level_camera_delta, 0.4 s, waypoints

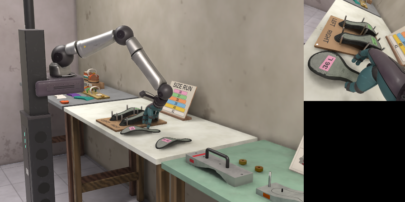R -28 555 2048, -25 97 -1, -23 -5 97, 58, tips 15 10 125, 24 84 126, 6 83 125, -10 40 66, -22 39 59. Base. Camera 601, 0 21 98, 100 0 0

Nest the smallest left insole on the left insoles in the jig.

R500520500500500499499t500500500i500500500m500500500l500501500 B500500500
